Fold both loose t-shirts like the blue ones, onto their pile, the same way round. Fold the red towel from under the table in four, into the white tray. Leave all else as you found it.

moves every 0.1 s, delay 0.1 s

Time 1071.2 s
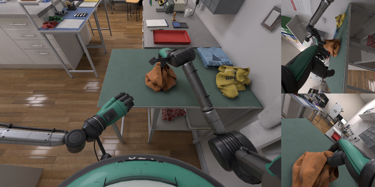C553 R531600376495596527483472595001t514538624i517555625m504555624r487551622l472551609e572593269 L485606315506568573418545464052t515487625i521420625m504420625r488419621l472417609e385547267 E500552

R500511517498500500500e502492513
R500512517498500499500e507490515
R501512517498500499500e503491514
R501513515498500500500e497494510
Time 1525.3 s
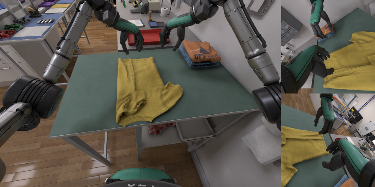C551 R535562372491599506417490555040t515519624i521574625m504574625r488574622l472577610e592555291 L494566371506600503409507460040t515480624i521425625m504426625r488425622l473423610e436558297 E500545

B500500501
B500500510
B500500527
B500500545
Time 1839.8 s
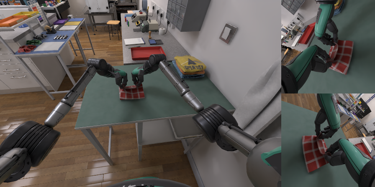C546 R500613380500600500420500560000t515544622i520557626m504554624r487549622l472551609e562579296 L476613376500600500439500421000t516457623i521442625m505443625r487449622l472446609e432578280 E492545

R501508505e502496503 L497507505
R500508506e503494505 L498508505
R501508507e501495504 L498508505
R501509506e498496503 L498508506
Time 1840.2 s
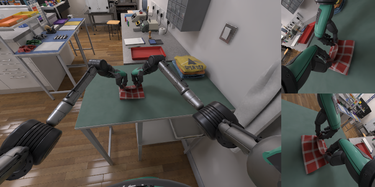C546 R499616383500600500420500560000t515544622i520557626m504554624r487549622l472551609e561577298 L475616378500600500439500421000t516457623i521442625m505443625r487449622l472446609e433577281 E492545

R500508506 L498507506
R500509505 L498507505
R500510504 L497508504
R500510504 L497509504
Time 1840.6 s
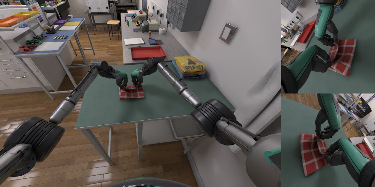C546 R499619385500600500420500560000t515544622i520557626m504554624r487549622l472551609e560576299 L475619380500600500439500421000t516457623i521442625m505443625r487449622l472446609e435576282 E492545

R500509504 L498508503
R501506502 L498506502
hold
R502502500
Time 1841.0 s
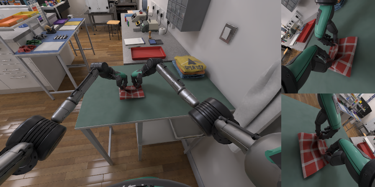C546 R498622386500600500420500560000t515544622i520557626m504554624r487549622l472551609e558575299 L475621381500600500439500421000t516457623i521442625m505443625r487449622l472446609e436575283 E492545

hold
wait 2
R501502500 L499501497
R500502499 L499501495
R500502498 L499501494
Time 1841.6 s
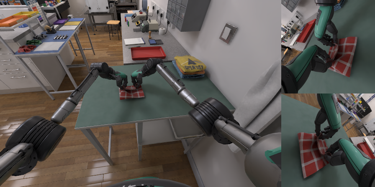C546 R498622386500600500420500560000t515544622i520557626m504554624r487549622l472551609e558576299 L475621381500600500439500421000t516457623i521442625m505443625r487449622l472446609e436575283 E492545

R500502498 L499501495
L498501497
hold
hold
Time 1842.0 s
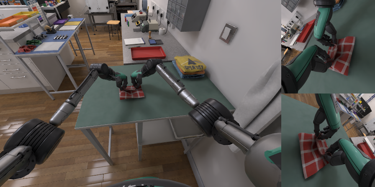C546 R498622385500600500420500560000t515544622i520557626m504554624r487549622l472551609e558576299 L475621379500600500439500421000t516457623i521442625m505443625r487449622l472446609e434577281 E492545

R502500500 L497501499
R504500501t502515493i500487495m500496498r500502500l500502500 L496500499t501485493i499511496m499506497r500498500l500498500
R505498503t501499499i501498498m500504500r500510500l500508500 L494499501t500501499i500500499m499497499r500490500l499491500
R507497506t500493502i501500500m500504501r500507500 L492497503t499507501i500499500m499498500r500493499l500494500
R506495507t500486502i500507500m500509501r500511500l500508500 L492496505t498515502i501494500m500492500r500490500l500492500
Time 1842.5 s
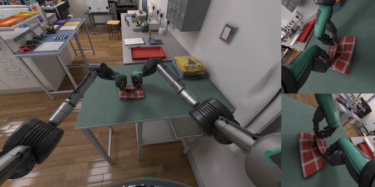C546 R499621386500600500420500560000t515542622i521557625m504556625r487555622l472556609e558576299 L473621379500600500439500421002t517458622i521441625m504442625r487443622l472441609e434577281 E492545

R503494506t500481502i500513500m500512501r500512500l500510500 L495494506t498519502i500489500m500490500r500489500l500490500
R502493506t500487500r500511500 L496493505t499512501i500491500m500492500l500492500
R503493506t500499500i500500499m500499500r500501500l500503500 L496493505t500501500i500499500m500499500r500498500l501497500
R504490505501501501500t500499500i500501500m500501500r500502500l500505500 L494490504502500498500t500501500i500499500m500498500r500498500l501496500
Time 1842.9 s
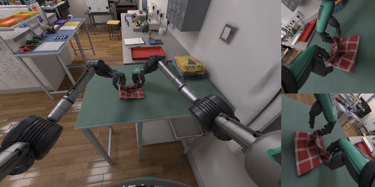C546 R501619389500600500420500560029t515525624i521569625m504568626r487568622l472567609e558573301 L471618382500600500439500421028t515475624i521431625m504433625r487432622l472431609e434575283 E492545

R505486504502502502500t500497500i500503500m500504499r500505500l500507500 L492487502504500497500r500498500
R506485503502503503500m500506500 L490486500505500496500t500502500
R506485502502503503500 L491485500505500496500
R506485502502502502500 L491485500505500496500
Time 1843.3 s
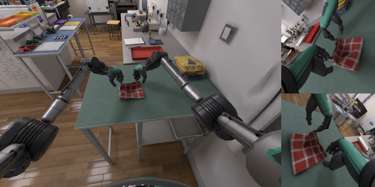C546 R503613391497600502422496562033t515523624i521571625m504571625r487572622l472573609e560573301 L467612383504600506439508421029t515475624i521431625m504431625r487430622l473428609e431575282 E492545

R507486501502502502500t500498500i500502500m500502500r500502500l501502500 L490486500505500496500t500502500i500498500m500498500r500498500l500498500
R508489493502503502500t500495500i500505500m500505500r500505500l501506500 L484489491507501495500
R509491483502505502500l500505500 L477492481509502493500
R510492478502505502500 L474494476510502492500
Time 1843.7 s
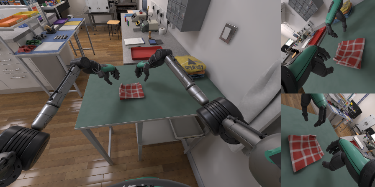C546 R506608389494600506425492566040t515520624i521574625m504574626r487575622l473577609e564575299 L462607381511598516440519423033t514477624i521429625m504429625r487429622l473426609e425578277 E492545

R511492477502505502500 L474494476510502491500
R511493477501505503500 L474494477510502491500
R510494480501505502500 L476495479509502492500
R506496488501503501500 L485498487505502495500
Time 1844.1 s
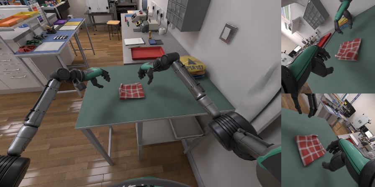C546 R511604380491599510431487571043t515518624i521576625m504576626r487577622l472579609e574582292 L451604371524592530441539429033t514477624i521429625m504429625r487428622l473426609e415586262 E492545

hold
hold
hold
hold
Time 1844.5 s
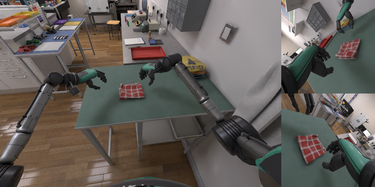C546 R512604378491599510432486572043t515518624i521576625m504576626r487577622l472579609e577584289 L449604369527591533441542431033t514477624i521429625m504429625r487428622l473426609e413587257 E492545

hold
L500499499
L500499499
L500500499
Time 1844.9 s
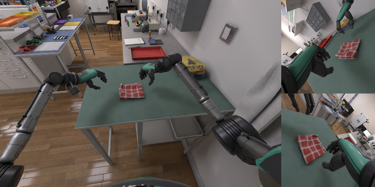C546 R512604378491599510432486572043t515518624i521576625m504576626r487577622l472579609e577584289 L449603369527591533441542431033t514477624i521429625m504429625r487428622l473426609e413587257 E492545

hold
hold
hold
R493503496499505500500t500498500i500501500m500501500r500501500l500501500 L496490492501500499500
R485506493498509499500 L492480484502501499500
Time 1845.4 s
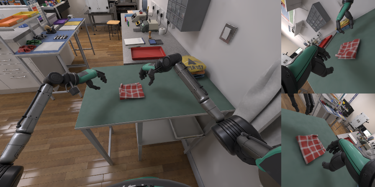C546 R512604378491599510433486573043t515518624i521576625m504576626r487577622l472579609e576585288 L448603368527591533441543431033t514477624i521429625m504429625r487428622l473426609e412588256 E492545

R481506491498511498500t500499500 L490477480502501498500
R481506491499511498500 L490477480502501498500
R481506492499511499500 L491478481502502498500
R482507492498511499500 L491478482502502498500
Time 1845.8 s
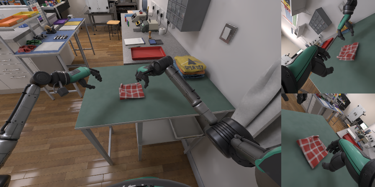C546 R504607374494599509445490583045t515516624i521577625m504577626r487578622l472579609e570587287 L445593360530589536441546434033t514477624i521429625m504429625r487428622l473426609e407587249 E492545

R483507492498511499500 L491478482502501498500
R482507492498510499500 L491477482501501498500
R483507493499510499500e490499503 L494475483501501498500
R485508494499509499500e496496506 L497473485
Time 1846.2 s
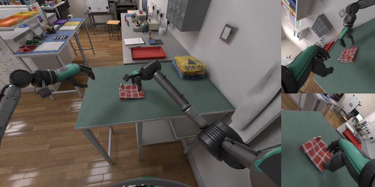C546 R497610371496600506458493590045t515516624i521577625m504577626r487578622l472579609e564589287 L441584353533587537442550436033t514477624i521429625m504429625r487428622l473426609e403586245 E492545

R487509495499509499500e497495507 L499472486500500499500
R487509495498509500500e495494507 L500471486501500499500
R487508495498509500500e494494507 L499471485
R486509495499509499500e492494506 L499472485
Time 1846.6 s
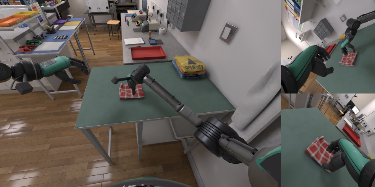C546 R491613369498600505471495596045t515516624i521577625m504577626r487578622l472579609e562587289 L440572347534586539442551437033t514477624i521429625m504429625r487428622l473426609e400584242 E492545

R486509495499509499500e488497504 L499472486501500499500
R488508495499508500500 L499473487
R492510497499505500500 L500484492
R498511499 L500494497
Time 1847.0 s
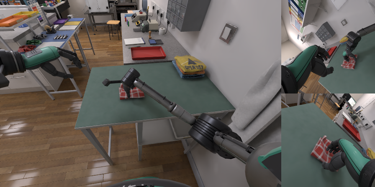C546 R485617367499600503484497599045t515516624i521577625m504577626r487578622l472580609e558585291 L440560341535585540443553437033t514477624i521429625m504429625r487428622l473426609e396581241 E492545

R500511500
R501510500
R500509500
R500507500
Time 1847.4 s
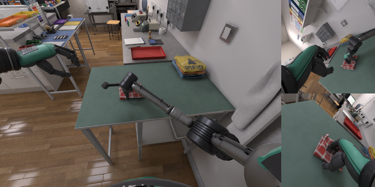C546 R484622366500600502486498599045t515516624i521577625m504577626r487578622l472580609e556586290 L440558340535585540443553437033t514477624i521429625m504429625r487428622l473426609e396580241 E492545

R500505499
R500505499
hold
Rm500501500
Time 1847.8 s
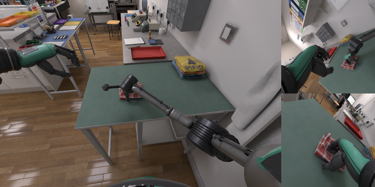C546 R484624367500600503486497599045t515516624i521577625m504577625r487578622l472580609e556587289 L440558340535585540443553437033t514477624i521429625m504429625r487428622l473426609e396580241 E492545

Ri500501500
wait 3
R501503500 L500500501
hold
L499500501
hold
hold
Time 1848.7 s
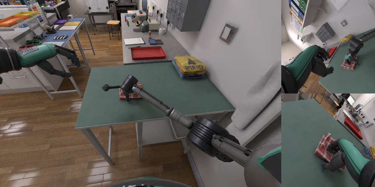C546 R484624367499600503486497599046t515516624i521577625m504577625r487578622l472579609e556587289 L440558340535585540443553437033t514477624i521429625m504429625r487428622l473426609e396580242 E492545

hold
Rt500502500i500499500r500495500l500496500
R500503501t501507500i500497500m500499500r500494500l500495500
R500503502t500501500i500499500r500497500l500497500
Rt501507499i500496500m500498500r500497500l500497500
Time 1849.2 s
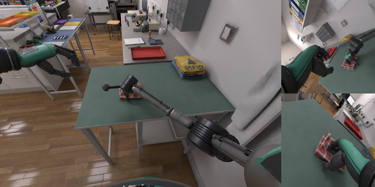C546 R484624367499600503486497599040t515520624i521575625m504576625r487573622l472575609e556587290 L440558340535585540443553437033t514477624i521429625m504429625r487428622l473426609e396580242 E492545

R500503501t500501500i500499500r500499500l500499500
R500503502t500503500i500496500m500496500r500497500l500497500
Rm500496501
R501503501t500503501i500496501m500496501r500497500l500497500
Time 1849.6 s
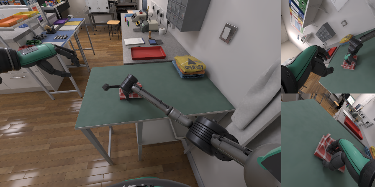C546 R484624368499600503486497599034t515523624i521572625m504572625r487570622l472573609e556586290 L440558340535585540443553437033t514477624i521429625m504429625r487428622l473426609e396580242 E492545

R501503501t500503500m500496500
Rt500504500i500496500m500495500r500497500l501496500
R500504501t500506498i500496499m500498499r500495500l501495500
Rt501516496i500491498m500496499
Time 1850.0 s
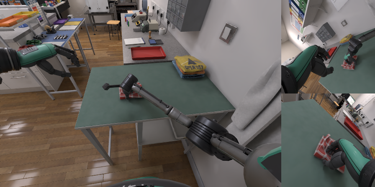C546 R484624369499600503486496599027t515527624i521569625m504568625r487567622l473568609e556586290 L440558340535585540443553437033t514477624i521429625m504429625r487428622l473426609e396580242 E492545

R501504501t502525492i500486496m500494498l500497500
Rt502524491i499486496m500494498
R500503501t502518493i499489497m500494499r500498500l500498500
R500502501m500495499r500497500l500497500
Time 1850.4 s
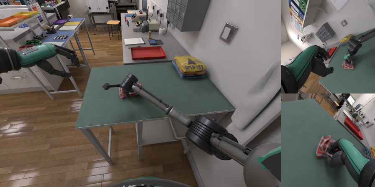C546 R484625369499600503486497599002t516544619i520560623m504563623r487564622l473565610e555586290 L440558340535585540443553437033t514477624i521429625m504429625r487428622l473426609e396580242 E492545

R501502501t502511496i500492498r500497500
R501503501t502512495i500491497m501495499r500497500l500497500
R500503502i500490497r500497500
R500503502t501513495m500495499r500497499l500498500
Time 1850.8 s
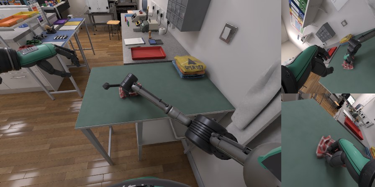C546 R484625369499600503486497599001t517545620i521559623m504561623r487561622l473562610e555586291 L440558340535585540443553437033t514477624i521429625m504429625r487428622l473426609e396580242 E492545

R500503502i500490497m500495499r500497499l500498500
R500503502t501514494i500489497m500495499 L500500501
Rm500494498r500498500l500498500
R500504502t501515493r500498500
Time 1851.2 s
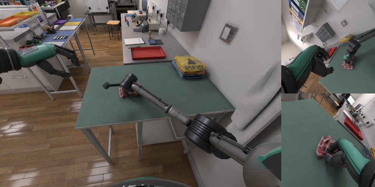C546 R484624370500600503486497599000t517544620i521558624m504560624r487558621l472560609e555585291 L440558340535585540443553437033t514477624i521429625m504429625r487428622l473426609e396580242 E492545

Rt501516493i499488496m500494498l500498500
Rr500498500
R501504501
Rt502517493m501493498l500499500
R501504501i499488495
Rt502518492i499487495r500498500
Rm500493497l500499500
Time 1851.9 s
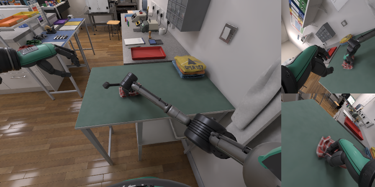C546 R484624370499600503486497599000t517544621i521558625m504559625r487556622l472557609e554585291 L440558340535585540443553437033t514477624i521429625m504429625r487428622l473426609e396580242 E492545

hold
hold
R501499501501500500500
R501493501502500500500
R501489501502500500500t502518492
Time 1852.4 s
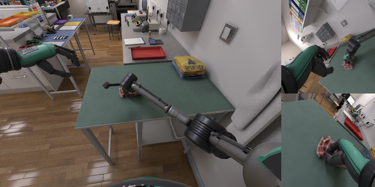C546 R484624370499600504485496599000t516544621i520559625m504559625r487555622l472556609e555585291 L440558340535585540443553437033t514477624i521429625m504429625r487428622l473426609e396580242 E492545

R500486500503500501500i500485495
R500485501503501501500r500499500
R500485501503501500500t502518491m501493497l500499500
R500485502504500500500t502519491m501492497r500498500
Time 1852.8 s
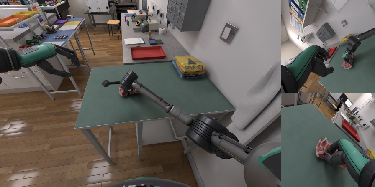C546 R484619371499600508486492599000t517544621i521559626m504559625r487555622l472556609e556585291 L440558340535585540443553437033t514477624i521429625m504429625r487428622l473426609e396580242 E492545

R500486502504500500500
R501486502503500500500i499484494m500492497
R501486502503500501500l500499500
R500486502503500501500
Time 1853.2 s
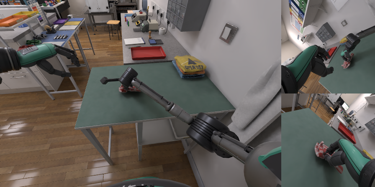C546 R484612372499599513486487598000t517544622i521559626m505558625r487553622l472555609e557585292 L440558340535585540443553437033t514477624i521429625m504429625r487428622l473426609e396580241 E492545

R500486502503500500500t502520491
R500491501502500500500e503496503
hold
hold
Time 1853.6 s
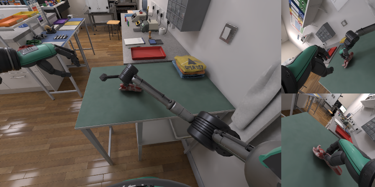C546 R484607373498599517486483598000t516544622i520559626m504558625r487553622l472554609e558584293 L440558340535585540443553437033t514477624i521429625m504429625r487428622l473426609e396580242 E492545

R500500500i500483493m500491496
Rt502520490
Rr500499500
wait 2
R501494499502500500500
R502487498504500501500
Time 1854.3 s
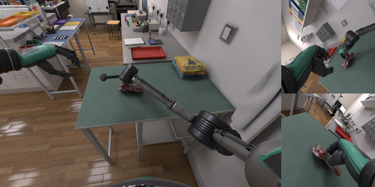C546 R484607373498599517486483598000t517544622i521559626m503558625r487552622l472554609e558583293 L440559340535585540443553437033t514477624i521429625m504429625r487428622l473426609e396580241 E492545

R502485498505500501500
R502485499505500500500
R502485499504500500500
R502485498504500501500
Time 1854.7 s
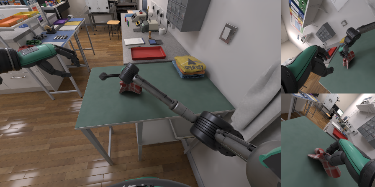C546 R485602372497597524487476596000t517545622i521559626m503558625r487552622l472554609e560584293 L440559340535585540443553437033t514477624i521429625m504429625r487428622l473426609e396580241 E492545

R502485498505500501500
R503485499505500500500
R502485499504500500500
R502486498504500501500
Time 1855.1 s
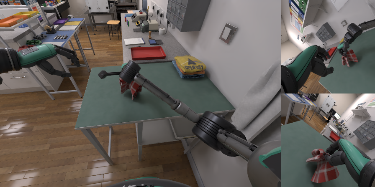C546 R486594372496595531487469594000t517545622i521559626m503558625r487552622l472554609e562584293 L440559340535585540443553437033t514477624i521429625m504429625r487428622l473426609e396580241 E492545

R501492499
hold
R500499500
hold
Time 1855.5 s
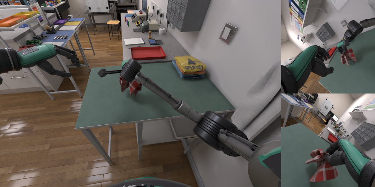C546 R486591372495594534487466593000t517545622i521559626m503558625r487552622l472554609e562584293 L440559340535585540443553437033t514477624i521429625m504429625r487428622l473426609e396580241 E492545

hold
hold
hold
hold
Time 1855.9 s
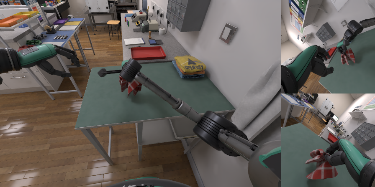C546 R486591372495594534487466593000t517545622i521559626m503558625r487552622l472554609e562584293 L440559340535585540443553437033t514477624i521429625m504429625r487428622l473426609e396580241 E492545

hold
hold
hold
hold
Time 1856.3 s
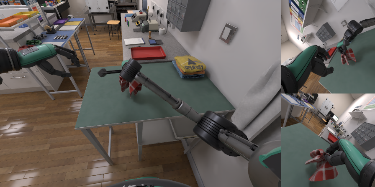C546 R486591372495594533487466593000t517545622i521559626m503558625r487552622l472554609e562584293 L440559340535585540443553437033t514477624i521429625m504429625r487428622l473426609e396580241 E492545

hold
hold
hold
hold
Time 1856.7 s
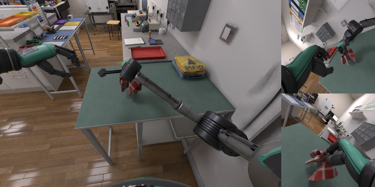C546 R486591372495594533487466593000t517545622i521559626m503558625r487552622l472554609e562584293 L440559340535585540443553437033t514477624i521429625m504429625r487428622l473426609e396580241 E492545

hold
hold
hold
hold
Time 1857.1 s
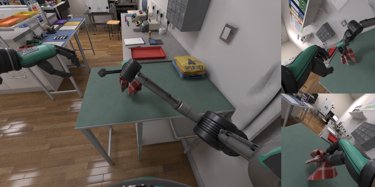C546 R486591372495594533487466593000t517545622i521559626m503558625r487552622l472554609e562584293 L440559340535585540443553437033t514477624i521429625m504429625r487428622l473426609e396580241 E492545

hold
hold
hold
hold
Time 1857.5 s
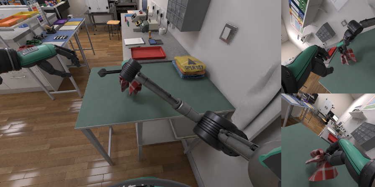C546 R486591372495594533487466593000t517545622i521559626m503558625r487552622l472554609e562584293 L440559340535585540443553437033t514477624i521429625m504429625r487428622l473426609e396580241 E492545

Re491510491
Re480518482
R499500499e475519478
Re474516477
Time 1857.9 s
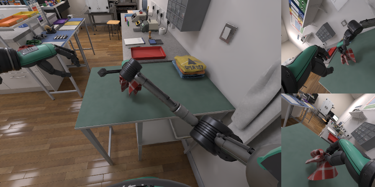C546 R486591372495594533487466593000t517545622i521559626m503558625r487552622l472554609e555589286 L440558340535585540443553437033t514477624i521429625m504429625r487428622l473426609e396580241 E492545

Re476512479
hold
hold
hold
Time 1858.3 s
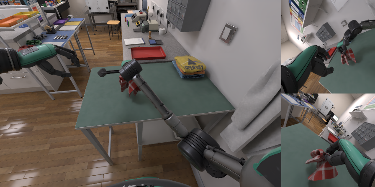C546 R486591372495594533487466593000t517545622i521559626m503558625r487552622l472554609e549592281 L440559340535585540443553437033t514477624i521429625m504429625r487428622l473426609e396580242 E492545

hold
hold
hold
hold
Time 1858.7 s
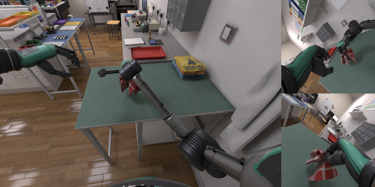C546 R486591372495594533487466593000t517545622i521559626m503558625r487552622l472554609e549592281 L440559340535585540443553437033t514477624i521429625m504429625r487428622l473426609e396580241 E492545

hold
hold
R502504492502498500500e510505496 L500494500
R504509484503497500500e522507493 L500489500
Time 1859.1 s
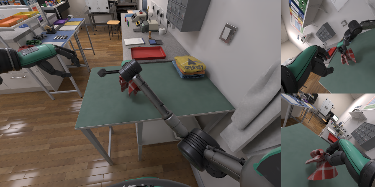C546 R486591372495594534487466593000t517545622i521559626m503558625r487552622l472554609e549592281 L440559340535585540443553437033t514477624i521429625m504429625r487428622l473426609e396580241 E492545

R505512481503496501500e527507493 L501487500
R505511481502496501500e524506491 L501486500
R505512481502497501500 L500487499
R504510481503497501500 L500486499
